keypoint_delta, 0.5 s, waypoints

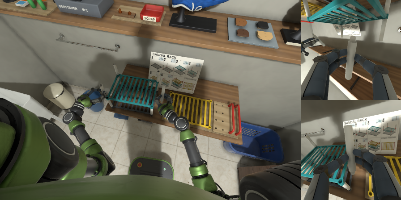R 79 704 424, -6 34 94, 99 14 2, 10, tips 0 -13 143, 12 13 145, -12 15 146. L -312 705 458, 79 6 61, -60 -10 79, 13, tips 0 15 144, 12 -15 145, -12 -15 145. Base. Camera 984, 0 87 49, 100 0 0

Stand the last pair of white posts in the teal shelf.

R488572475484423508464418514t500535478i500468481m500463476 L479539510494491504482486525t500463477i500535479m500535479 B500500500
